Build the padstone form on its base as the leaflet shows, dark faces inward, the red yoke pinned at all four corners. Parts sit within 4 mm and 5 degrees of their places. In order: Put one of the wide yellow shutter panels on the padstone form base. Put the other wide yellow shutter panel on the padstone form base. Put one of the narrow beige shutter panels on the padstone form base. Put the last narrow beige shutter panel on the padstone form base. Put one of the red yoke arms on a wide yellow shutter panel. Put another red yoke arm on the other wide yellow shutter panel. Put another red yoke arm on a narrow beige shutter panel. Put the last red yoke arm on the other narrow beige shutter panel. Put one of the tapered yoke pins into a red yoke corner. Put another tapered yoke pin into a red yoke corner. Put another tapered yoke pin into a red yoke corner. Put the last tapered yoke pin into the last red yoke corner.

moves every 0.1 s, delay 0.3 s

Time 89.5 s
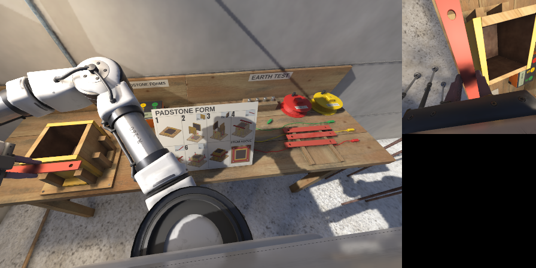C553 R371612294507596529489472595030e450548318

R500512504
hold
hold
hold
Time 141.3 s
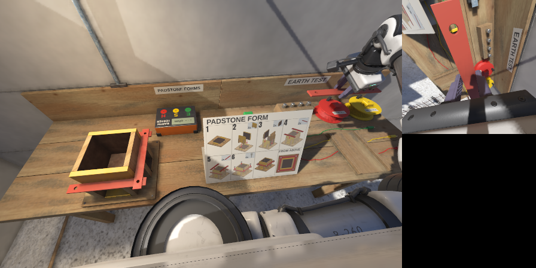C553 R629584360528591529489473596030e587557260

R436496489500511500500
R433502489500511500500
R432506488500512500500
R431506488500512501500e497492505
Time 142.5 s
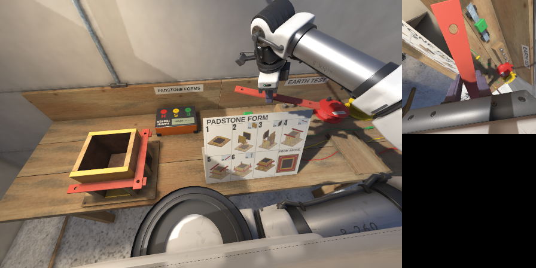C553 R557581347539591514533472590030e581540263

R430507488500512500500
R430506488500512501500
R430506488500512501500
R430506488500512500500e456487545
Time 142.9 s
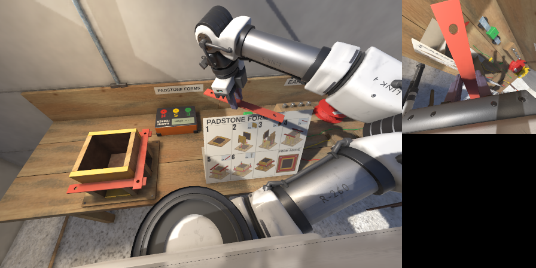C553 R529584342541591507548472583030e574537280

R430506488500512500500e455501551
R430506488500512500500e451503548
R430506488499513501500e447504544
R430506487500513501500e444510542
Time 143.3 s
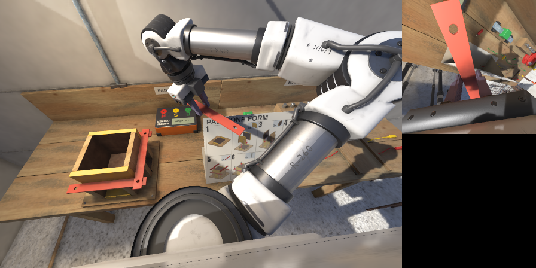C553 R501587337541591501562471573030e558530298

R429506487500512501500e441509536
R429507488500512500500
R429506488500512500500
R429506488500512501500
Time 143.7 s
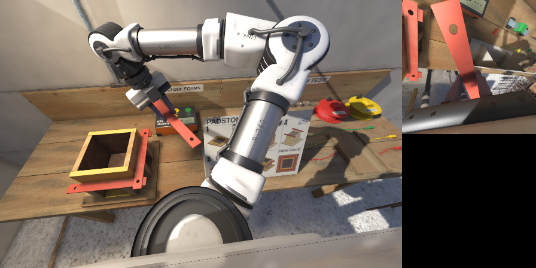C553 R473590332540591494574471560030e537532317

R430506488500512501500
R430506488499512501500
R429506488499512501500
R429507487500512500500
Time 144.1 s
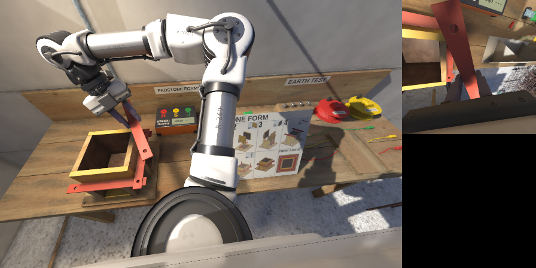C553 R444592327539591487584471547030e511533326

R430508488500512500500
R430509488500511501500
R432515489500512501500
R436524489500512501500
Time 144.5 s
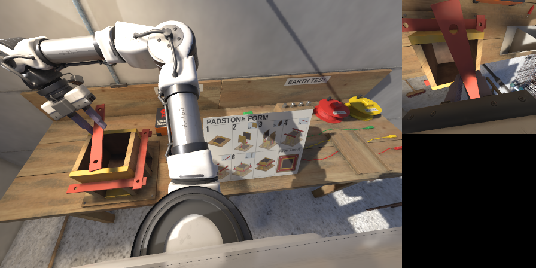C553 R416595322536591480591471531030e485537328

R453538492500509500500e458525487
R472548496500505500500e474526494
R490549500e490522501
R499542501500501501500e500520506
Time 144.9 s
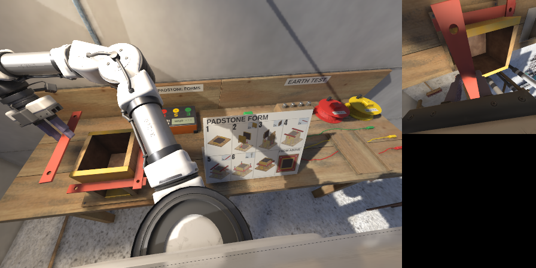C553 R385604317531592474595471514030e456548321

R504529502e504512506
R504518502
R502508500
hold
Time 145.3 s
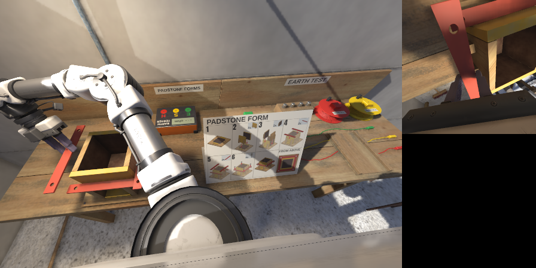C553 R382621316530592474595471511030e453555322

hold
hold
R503504500499500500500
R506509500499500499500
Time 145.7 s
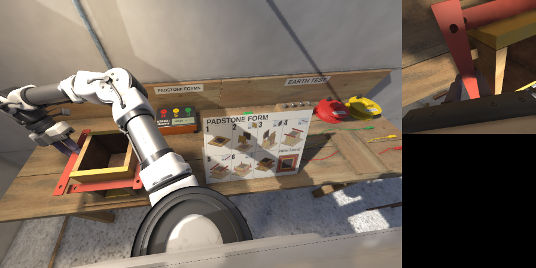C553 R383626316530592474595472511030e454557323

R508513501498500499500
R507512501
R505510500499499499500
R502507499
hold
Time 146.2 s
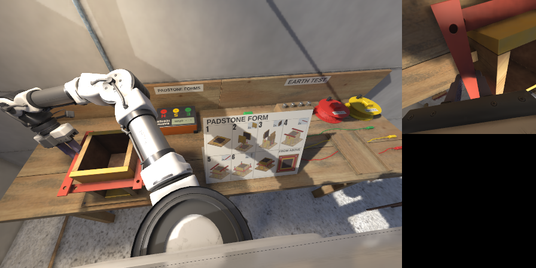C553 R384629316531591473595471511030e455559324

hold
hold
R500501500500501500510
R500501500500501500505
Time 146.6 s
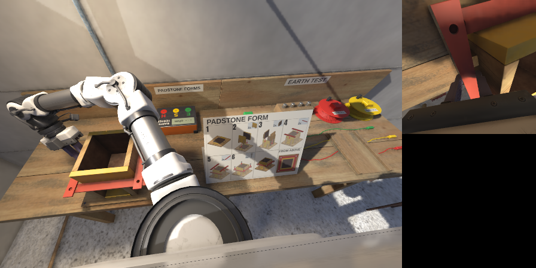C553 R386633316532591472595471512030e456560325

R500501500500500500500
hold
hold
hold
R501498500
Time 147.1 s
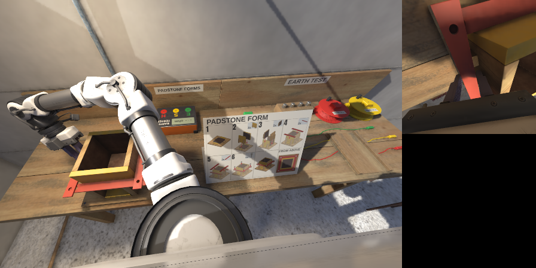C553 R386633316531591472595471512035e456560325

R500495500
R500492500
R499490500
R494491499
R484493498
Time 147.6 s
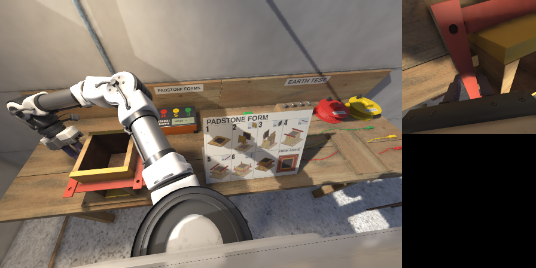C553 R386632316531591472595471512035e456560325

R476497497
R470501496
R475507497
R487511498
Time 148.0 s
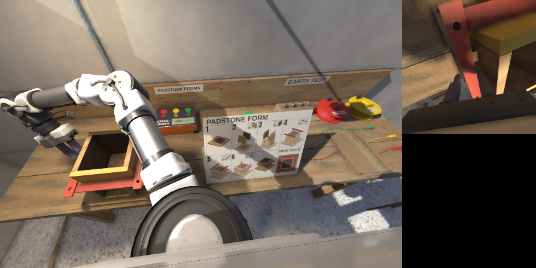C553 R383629316531591472595471512035e453559323

R499514501
R504512501
R506508501
R507504501
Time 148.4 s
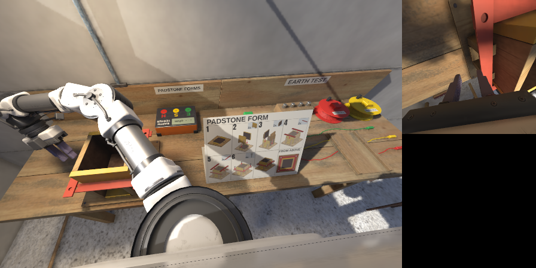C553 R374631315532591472595470512035e444564317

R508501501
R510500502
R509500501
hold
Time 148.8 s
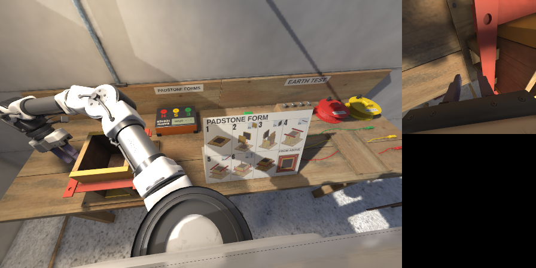C553 R375635315532591472595471512035e445565319

hold
hold
R498494500
R495487499
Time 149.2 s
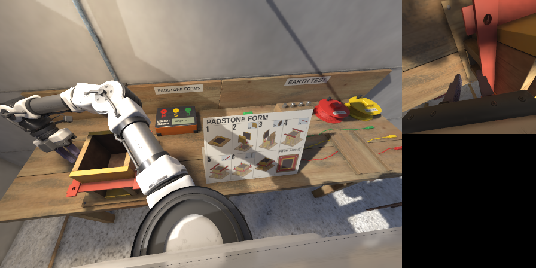C553 R378635316531591472595471512034e449564321

R492476499
R492467499
R494457498
R497450495
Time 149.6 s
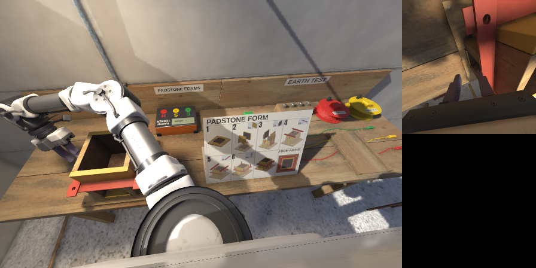C553 R378632316531591472595471512035e448563320

R501454483
R503463472
R504478467
R503490468
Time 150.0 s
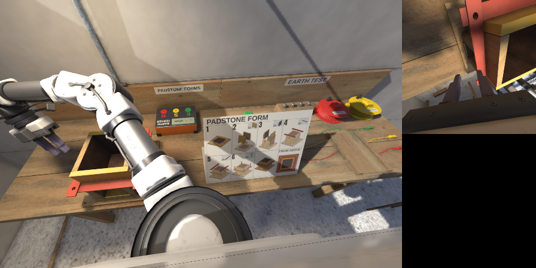C553 R375616315531591473595471512035e446556318

R503497475
R502499484
R501500492
hold
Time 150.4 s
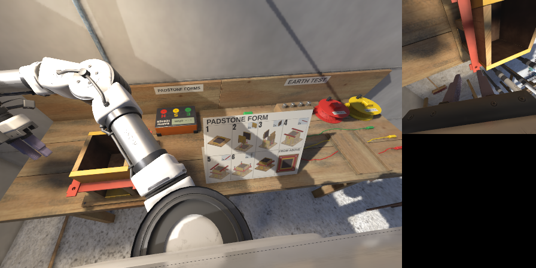C553 R376605303531591473595471512035e449548317

R500500500
hold
hold
hold
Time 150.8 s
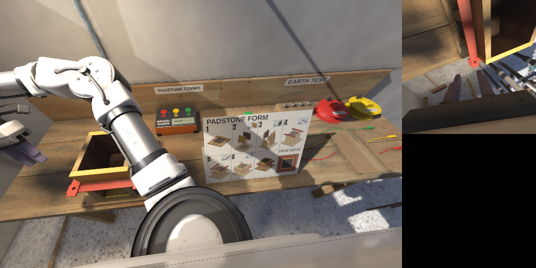C553 R377605298531591473595471512035e449547317

B500498500
B500494500
B501488500
B502481500
B502474500
B502468500
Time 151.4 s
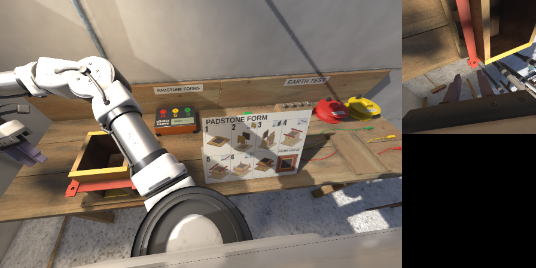C553 R377605298532591473595471512035e449548317

B503464500
B503461500
B503459500
B503458500
